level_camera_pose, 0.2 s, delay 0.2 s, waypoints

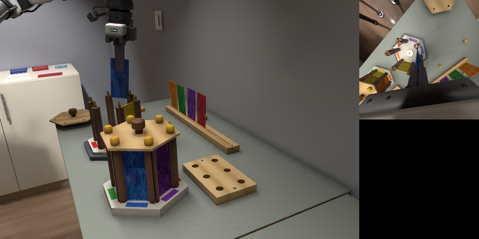R -182 162 884, -12 99 1, 9 0 100, 1. Base. Camera 388, -2 35 93, 100 5 0
R454540471488599501509500600001 B500500500

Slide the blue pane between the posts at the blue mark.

R451544471494600501509500600000
